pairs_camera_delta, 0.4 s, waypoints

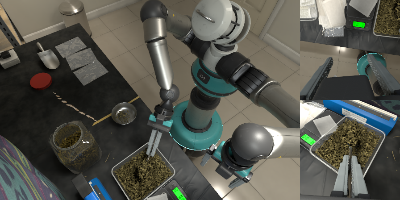R 3 191 762, -28 94 19, -92 -32 21, 6. L 190 205 580, 0 55 83, -76 -55 36, 80. Camera 822, 0 -55 -83

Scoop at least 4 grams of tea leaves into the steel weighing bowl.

R: position x=-2 y=-5 z=-4 rotation rx=+2.6 ry=+0.8 rz=-0.6 grip=-6 | L: position x=+0 y=-1 z=+0 rotation rx=+0.1 ry=+0.3 rz=+0.1
